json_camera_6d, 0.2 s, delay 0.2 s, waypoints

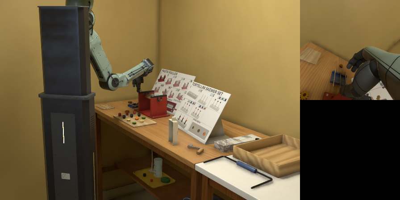R -92 -91 2598, -10 86 50, -27 -51 82, 56, tips 21 16 149, 31 91 150, 8 91 150, -13 48 80. Base. Camera 1523, 1 -97 -23
{"arm": {"position": [-0.092, -0.091, 2.598], "rotation": [-0.956, 0.056, -0.286, -0.274, -0.510, 0.815], "gripper": 0.056, "thumb": [0.021, 0.016, 0.149], "index": [0.031, 0.091, 0.150], "middle": [0.008, 0.091, 0.150], "ring": [-0.013, 0.048, 0.080]}, "base": [0.000, 0.000, 0.000]}

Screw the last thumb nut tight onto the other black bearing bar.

{"arm": {"position": [-0.088, -0.096, 2.617], "rotation": [-0.943, 0.069, -0.326, -0.314, -0.514, 0.798], "gripper": 0.048, "thumb": [0.020, 0.025, 0.149], "index": [0.031, 0.091, 0.150], "middle": [0.008, 0.091, 0.150], "ring": [-0.013, 0.048, 0.080]}, "base": [0.000, 0.000, 0.000]}
